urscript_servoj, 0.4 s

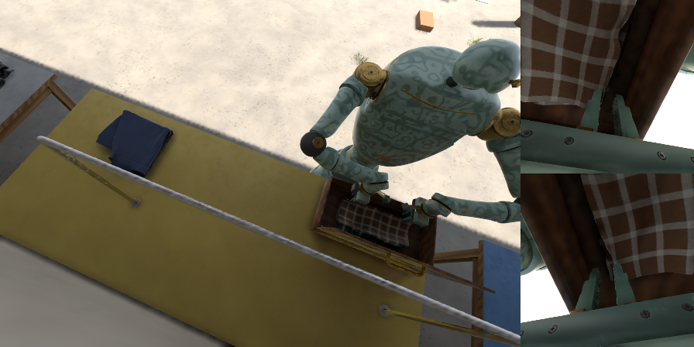R joints 83 23 -107 114 96 -89 31, 350 -60 66, 0 1 -100, 100 1 0, 19. L joints 70 47 -92 123 94 -99 19, 350 179 68, 0 0 -100, -100 -1 0, 19. Torso joints 352. Base. Camera 834 -402 1073, -39 -9 -92, -36 93 6
servoj([1.4489, 0.4087, -1.8604, 1.9906, 1.6720, -1.5618, 0.5425]) # right
rq_move(210) # right
servoj([1.2205, 0.8235, -1.6079, 2.1527, 1.6354, -1.7308, 0.3329]) # left
rq_move(212) # left
set_torso([0.352])
set_base([0.000, 0.000, 0.0000])

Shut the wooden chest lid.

servoj([1.5740, 0.4188, -1.8300, 2.0658, 1.7894, -1.6176, 0.5899]) # right
rq_move(184) # right
servoj([1.3352, 0.8442, -1.5852, 2.2252, 1.7584, -1.8006, 0.3955]) # left
rq_move(186) # left
